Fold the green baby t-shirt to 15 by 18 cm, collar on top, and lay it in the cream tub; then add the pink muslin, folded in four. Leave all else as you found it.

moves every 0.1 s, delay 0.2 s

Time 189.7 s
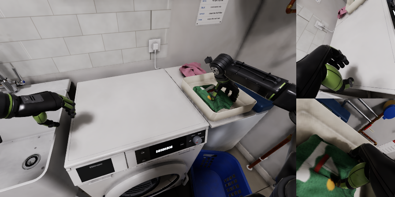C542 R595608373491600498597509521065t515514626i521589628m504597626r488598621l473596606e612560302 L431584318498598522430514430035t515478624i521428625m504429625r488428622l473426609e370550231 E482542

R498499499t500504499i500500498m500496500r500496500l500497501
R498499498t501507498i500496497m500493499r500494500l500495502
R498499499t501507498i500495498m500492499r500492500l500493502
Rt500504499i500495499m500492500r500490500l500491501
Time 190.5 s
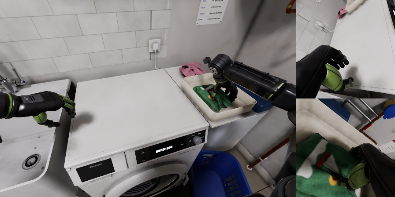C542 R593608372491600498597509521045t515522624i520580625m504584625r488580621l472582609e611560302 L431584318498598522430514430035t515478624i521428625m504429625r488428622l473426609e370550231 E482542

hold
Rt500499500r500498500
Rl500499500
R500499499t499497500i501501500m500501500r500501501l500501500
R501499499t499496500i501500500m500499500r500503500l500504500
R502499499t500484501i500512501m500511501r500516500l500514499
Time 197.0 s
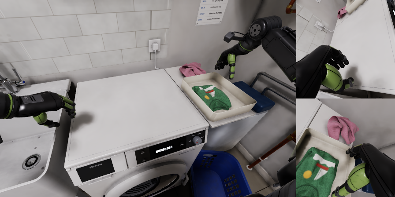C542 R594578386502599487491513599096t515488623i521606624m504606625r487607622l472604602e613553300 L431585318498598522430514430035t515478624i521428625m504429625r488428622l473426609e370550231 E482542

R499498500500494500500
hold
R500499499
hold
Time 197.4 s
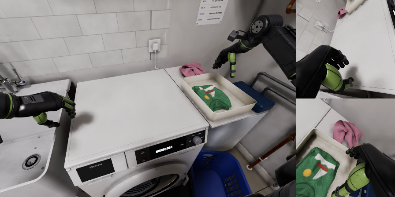C542 R594577388503599486478514597096t515488623i521606624m504606625r487607622l472604602e612552302 L431585318498598522430514430035t515478624i521428625m504429625r488428622l473426609e370550231 E482542

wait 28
B500500503
B502499516
B504498534
B505497548
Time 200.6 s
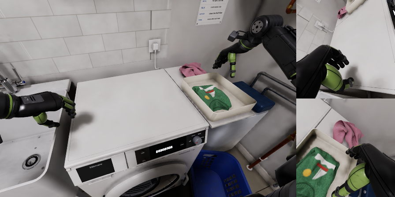C542 R594577388503599487478514597096t515488623i521606624m504606625r487607622l472604602e612552302 L431585318498598522430514430035t515478624i521428625m504429625r488428622l473426609e370550231 E482542

B505497551
B504497543
B503498526
hold
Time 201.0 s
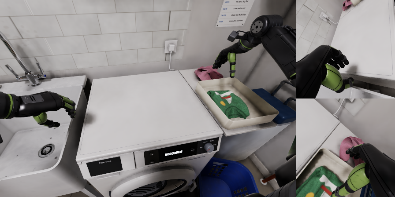C542 R594577388503599486478514597096t515488623i521606624m504606625r487607622l472604602e612552302 L431585318498598522430514430035t515478624i521428625m504429625r488428622l472426609e370550230 E482542

hold
hold
hold
hold
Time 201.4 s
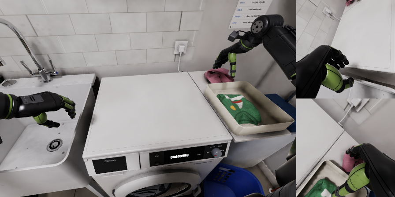C542 R594577387503599486478514597096t515488623i521606624m504606625r487607622l472604602e612552302 L431585317498598522430514430035t515478624i521428625m504429625r488428622l473426609e370550230 E482542

hold
hold
R500498498
hold
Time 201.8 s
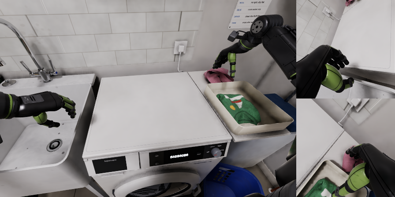C542 R594577388503599486478514597096t515488623i521606624m504606625r487607622l472604602e612552302 L431585318498598522430514430035t515478624i521428625m504429625r488428622l473426609e370550230 E482542

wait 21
Rt500502501i500497501m500497500r500498500l500499501
R500500500501503500500i500498501m500498500
R500501502501505500500t500504501i500496501m500496500r500496500l500497502
R500501503501507499500t500508502i500495501m500499500r500497500l500498501
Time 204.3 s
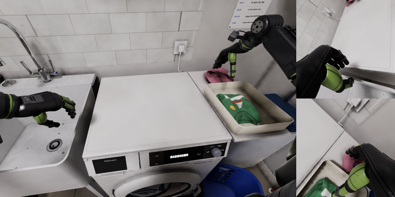C542 R594577388503599487478514597096t515488623i521605624m504606625r487606622l472604603e612552302 L431585318498598522430514430035t515478624i521428625m504429625r488428622l473426609e370550231 E482542

R500502505502508499500t500505500i500497500m500495500r500496500
R501503505502509499500t500502500i500501499r500497500l500498501
R501503505502511499500t500502499m500495500r500496500l500498501
R501503506502512499500t500502500m500497500r500496500
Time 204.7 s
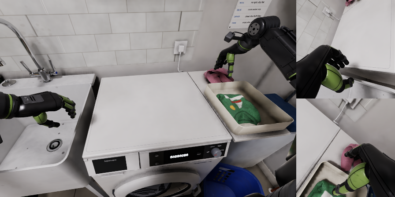C542 R595578390503599488488512599089t515495625i521596627m504602625r488602622l473599605e612553302 L431585318498598522430514430035t515478624i521428625m504429625r488428622l473426609e370550231 E482542

R501504506502512499500t500504500i500498498m500495500r500495500l500498501
R501504507503513499500t500505501i500505499m500498500
R501505507503513499500t500505500i500505498m500495500r500496500l500497501
R501505507503514499500i500500499r500497500
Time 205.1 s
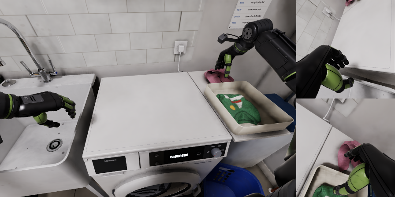C542 R595580393502600490506510599083t515498624i521596627m504596625r488596622l473596606e611554303 L431585318498598522430514430035t515478624i521428625m504429625r488428622l473426609e370550231 E482542

R501505508503515499500t500503499i500492499m500495500r500495500l500497501
R501504508503514499500t500502500i500493499l500498501
R501505508502514499500t500504500i500492499m500495500r500495500l500496502
R502505507502514499500t500506500i500501500m500498500
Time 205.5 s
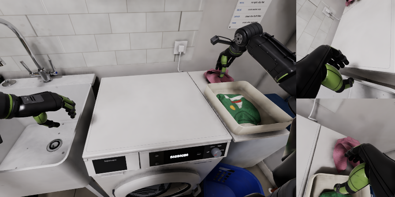C542 R596583397501600494527505596075t515503624i521594626m504591625r488592622l473593608e609555305 L431585318498598522430514430035t515478624i521428625m504429625r488428622l473426609e370550231 E482542

R501505507503514499500i500496500m500496500r500496500l500495501
R501504507503514499500t500502500i500498500m500499500r500497500
R501504507503513499500t500506500i500494500m500498500r500495500l500496500
R501504507502512499500t500503500i500495500m500495500
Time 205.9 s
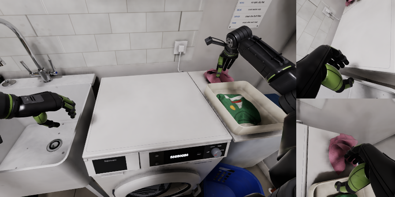C542 R597586401501600498547501588065t515509624i521590626m504587625r488586622l473588609e606556308 L431585318498598522430514430035t515478624i521428625m504429625r488428622l473426609e370550230 E482542

R501504506502512499500t500504500i500495500r500495500l500497500
R501503506502511499500t500503500i500495500m500495500l500497500
R501502505502510499500t500504500i500495500m500495500r500496500l500497500
R501502504502509499500t500504500i500495500m500495500r500497500l500497500
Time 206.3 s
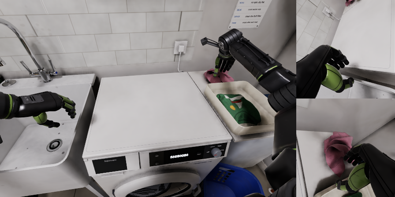C542 R598589404502600501564498577055t515513624i521583625m504582625r488581622l473584610e601557312 L431585317498598522430514430035t515478624i521428625m504429625r488428622l473426609e370550230 E482542

R500502503502507499500t500502500i500499500m500499500r500496500l500495500e493496506
R500501503501506499500t500508500i500496500m500499500r500497500
R500499502501505500500t500501500i500498500
R500500500t500507499i500495499m500497499
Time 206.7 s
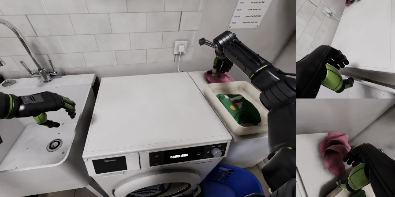C542 R598591407504600503574496567046t515517624i521578625m504577625r488577622l473579610e597556315 L431585317498598522430514430035t515478624i521428625m504429625r488428622l473426609e370550230 E482542

Rt500501500i500498500m500499500
Rt500508499i500496500m500498500
Rt500501500i500499500m500500501
Rt500496500i500501500m500498500
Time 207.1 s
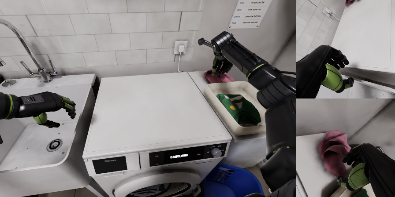C542 R598591408504600503577495564037t515523624i521574625m504575625r488575622l473576610e596556316 L431585317498598522430514430035t515478624i521428625m504429625r488428622l473426609e370550230 E482542

R502501500499499498500t500494501m500499500
R505504501498499497500t500497501i500501500r500499500
R506507503497499497500m500499500
R506508503496498497500t500501500m500500501l500499500
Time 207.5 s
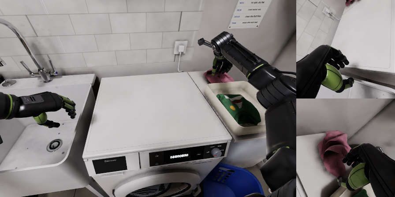C542 R599592408505600503576495565038t515521624i521574625m504574625r488575622l473576610e595556316 L431585317498598522430514430035t515478624i521428625m504429625r488428622l473426609e370550230 E482542

R507509502496498497500i500499500m500499500
R507510502497498497500
R506510502498498497500
R504509501499499498500
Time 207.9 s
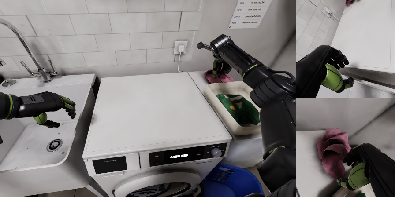C542 R602596409509600497574495567038t515521624i521573625m504574626r488574622l473576610e592557318 L431585317498598522430514430035t515478624i521428625m504429625r488428622l473426609e370550230 E482542

R503509500
R502509499
R501509499500500500500
R502509499
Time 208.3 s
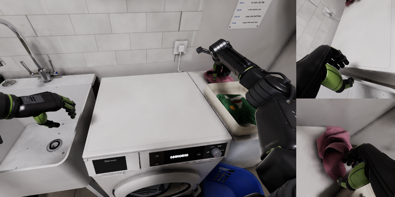C542 R604601410512599495573495568037t515521624i521573625m504573625r488574622l473576610e590558319 L431585317498598522430514430035t515478624i521428625m504429625r488428622l473426609e370550230 E482542

R501509498
R501509498
R501508499
R501507499
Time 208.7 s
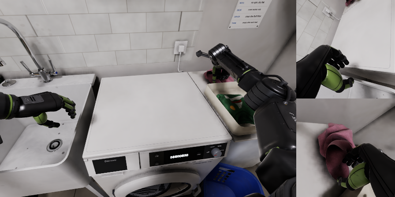C542 R605605410512599494573495568037t515521624i521573625m504573625r488574622l473576610e590560319 L431585317498598522430514430035t515478624i521428625m504429625r488428622l473426609e370550230 E482542

R500505498
R500503498
hold
R500499499
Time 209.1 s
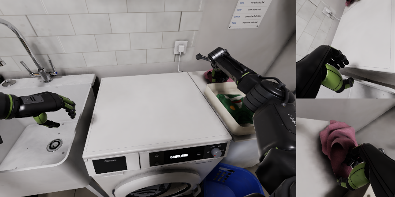C542 R605609410512599494573495568037t515521624i521573625m504573625r488574622l473576610e590562319 L431585317498598522430514430035t515478624i521428625m504429625r488428622l473426609e370550230 E482542

hold
hold
R499500498
R499501498
hold
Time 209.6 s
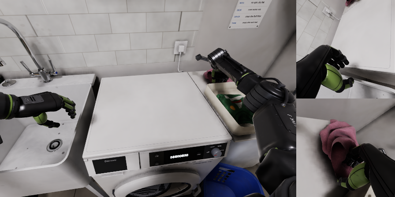C542 R606610410512599495573495568037t515521624i521573625m504573625r488574622l473576610e590562319 L431585317498598522430514430035t515478624i521428625m504429625r488428622l473426609e370550230 E482542

R500499499
R500499499
hold
hold
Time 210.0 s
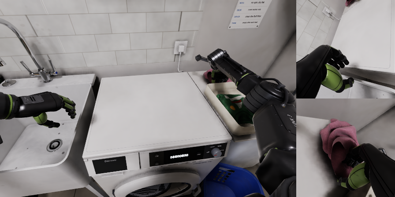C542 R605611410512599495573495568037t515521624i521573625m504573625r488574622l473576610e590563319 L431585317498598522430514430035t515478624i521428625m504429625r488428622l473426609e370550230 E482542

R500500499
R500501499
hold
hold
R499501499t500499500
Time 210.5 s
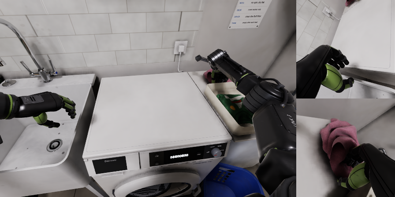C542 R606611410512599495573495568037t515521624i521573625m504573625r488574622l473576610e590563319 L431585317498598522430514430035t515478624i521428625m504429625r488428622l473426609e370550230 E482542

R500503499
L500499499
hold
hold
hold
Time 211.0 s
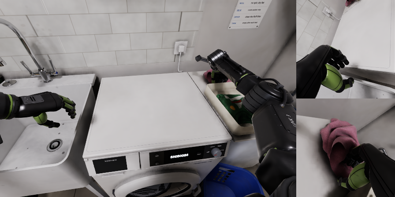C542 R606611410512599495573495568036t515522624i521573625m504573625r488574622l473576610e590563319 L431585318498598522430514430035t515478624i521428625m504429625r488428622l473426609e371550231 E482542

Rt500501500i500498500m500498500r500497500l500497500
Rt501505500m500499500r500494500l500494500
Rt501512498i500494499m500497499
Rt502518496i500492498m500496499r500496500
Ri500492498m500495499r500497500l500498500
R500501499t501509497i500494499m500496499r500497500l500497500
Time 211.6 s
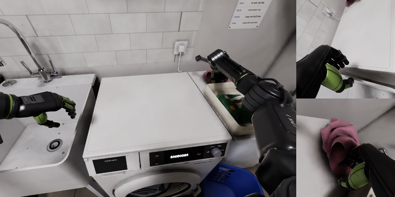C542 R606611410512599494573495568031t515525624i521570625m504571625r488569622l473570610e590563319 L431585318498598522430514430035t515478624i521428625m504429625r488428622l473426609e371550231 E482542

Rt500505499m500496500r500497500l500496500
Rt500502500
Rt500498502i500499501r500497500l500497500
Rt500501500i500497500m500498500l500497500
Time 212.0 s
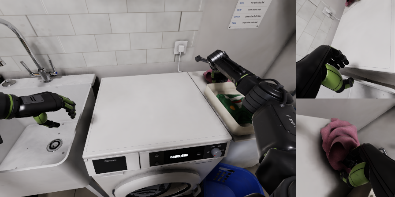C542 R605612410512599495573495568010t516539620i521562623m504566624r488565622l473567610e590563319 L431585317498598522430514430035t515478624i521428625m504429625r488428622l473426609e370550230 E482542

Rt500501500i500498500r500497500
Rt501506498i500496499m500497499l500498500
Rt501507498i500495499r500498500
Rm500498500l500499500
Ri500496499m500498500r500499500l500499500
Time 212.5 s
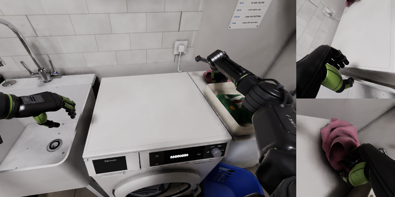C542 R606612410512599495573494568006t516541621i521560624m504562624r488561622l472563610e590563319 L431585317498598522430514430035t515478624i521428625m504429625r488428622l473426609e370550231 E482542

Rt500505499i500496499m500498500r500498500l500498500
Ri500495499m500498500
Rm500498500
Rt501506498i500494499m500497500r500499500l500498500
Rt501507498r500498500
Rm500497499
Rt501508497i500494498m500497499l500499500
Ri500493498r500499500l500498500
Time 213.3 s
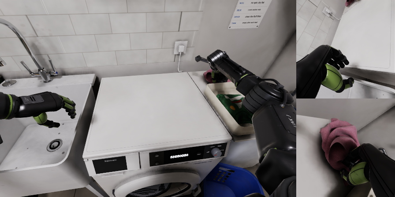C542 R606611410512599495573494568002t516542622i521559624m504559624r488557622l472559610e590563319 L431585318498598522430514430035t515478624i521428625m504429625r488428622l473426609e370550231 E482542

Rm500497499
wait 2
Rm500497499
Rt501509497
Rr500499500
Ri499493498
R499499499
R499493500l500499500
R498485501500499500500
R497479501501499500500t500504499i500496499m500498500
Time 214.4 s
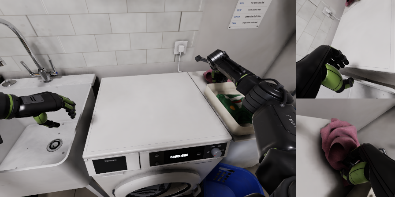C542 R605611410512599495573495568000t516542622i521558624m504558624r488554621l472557610e590563319 L431585318498598522430514430035t515478624i521428625m504429625r488428622l473426609e370550231 E482542

R497476500501499500500t499500500i500498499m500500501
R497474499501498500500r500499500
R496472500502498500500t500501500i500498500m500499500l500499500
R495473500502498500500i500498500
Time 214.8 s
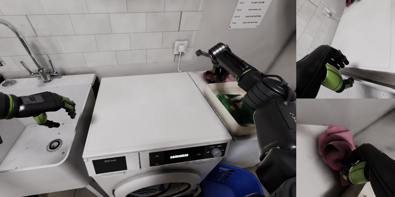C542 R604602411512599496572494569001t516542622i521557624m504557625r488554621l472556610e590560319 L431585317498598522430514430035t515478624i521428625m504429625r488428622l473426609e370550230 E482542

R494473499502497500500
R494474498502497500500t500503499i500497499r500499500
R493475497502497500500
R491477496502495500500e507491497
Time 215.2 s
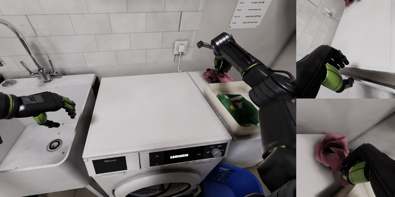C542 R602591411512599499569492572000t515541623i521556625m504557625r488553621l472555610e591556318 L431585317498598522430514430035t515478624i521428625m504429625r488428622l473426609e370550230 E482542

R488479494502494500500e509492495
R483480491502492501500
R479480490502490501500
R476481489503489500500
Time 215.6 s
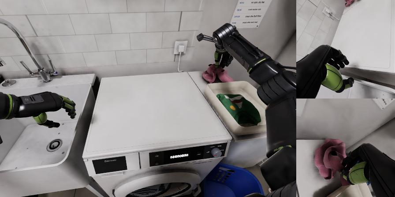C542 R597582410512599503563490577000t515541623i521556625m504557625r488553621l472555610e595553317 L431585317498598522430514430035t515478624i521428625m504429625r488428622l473426609e370550230 E482542

R474481487504489500500
R472481486503488501500
R471481485503487501500
R472481485504487501500
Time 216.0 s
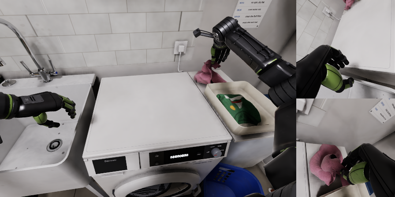C542 R586573405511599510549485586000t515541623i521556625m504557625r488553621l472555610e600552313 L431585317498598522430514430035t515478624i521428625m504429625r488428622l473426609e370550230 E482542

R473481485504487501500
R474480485503488501500e506494494
R475479485503488501500
R477479484504488500500
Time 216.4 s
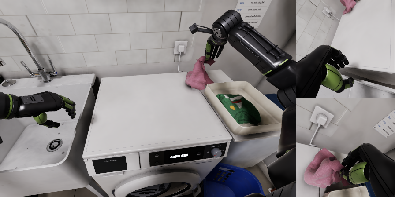C542 R574565399507598518532481593000t515541623i521556625m504557625r488553621l472555610e604552310 L431585317498598522430514430035t515478624i521428625m504429625r488428622l473426609e370550230 E482542

R478478482504488500500
R479478480503489501500
R480478477503489501500
R480478476504489500500
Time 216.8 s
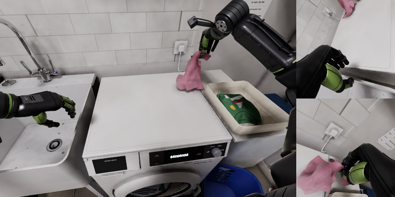C542 R564556393503597524514475596000t515541623i521556625m504557625r488553621l472555610e606549308 L431584317498598522430514430035t515478624i521428625m504429625r488428622l473426609e370550231 E482542

R481479475504488500500
R482479473503488500500
R483478473503489500500
R483478473504489501500
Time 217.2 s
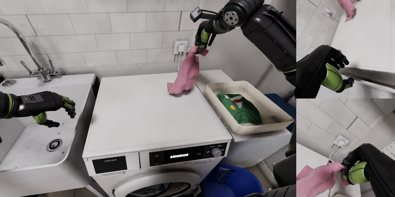C542 R555547382498595530498470595000t515541623i521556625m504557625r488553621l472555610e608548306 L431584318498598522430514430035t515478624i521428625m504429625r488428622l473426609e370550231 E482542

R483478473504488501500
R484479474503489500500
R485479474503489500500
R485479474504489502500e504494495
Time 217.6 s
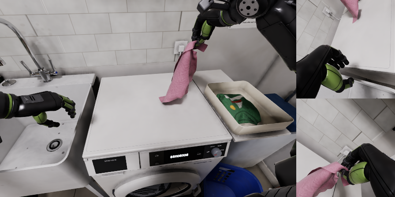C542 R547537371492593535481464591000t515541623i521556625m504557625r488553621l472555610e610546304 L431584318498598522430514430035t515478624i521428625m504429625r488428622l473426609e370550231 E482542

R486477474505489503500e505494494
R487476472505489503500
R487477471505488503500
R487477471505488503500
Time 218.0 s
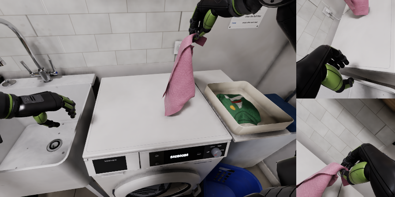C542 R540528360484590540468457584000t515541623i521556625m504557625r488553621l472555610e612544302 L431585318498598522430514430035t515478624i521428625m504429625r488428622l473426609e370550231 E482542

R488477472505489503500
R488477473505489503500
R490480475504490503500
R491482477504491502500
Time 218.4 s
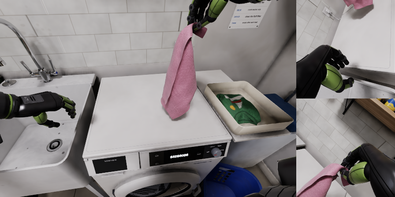C542 R534518348473586543456449574000t515541623i521556625m504557625r488553621l472555610e612542301 L431585318498598522430514430035t515478624i521428625m504429625r488428622l473426609e370550231 E482542

R493484481503492502500
R494488485502494502500
R497492490502496501500
R499496495
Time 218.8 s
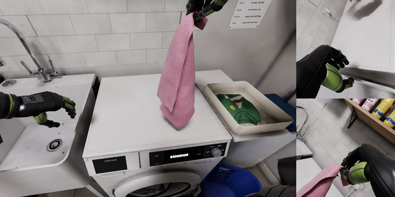C542 R530511339465583544448444565000t515541623i521556625m504557625r488553621l472555610e612540301 L431585318498598522430514430035t515478624i521428625m504429625r488428622l473426609e370550231 E482542

R500498498
hold
hold
hold
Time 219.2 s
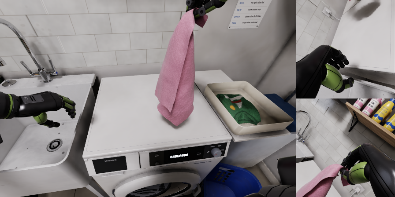C542 R529510337463582544447443563000t515541623i521556625m504557625r488553621l472555610e612540301 L431585318498598522430514430035t515478624i521428625m504429625r488428622l473426609e370550231 E482542

hold
R501499500
hold
hold
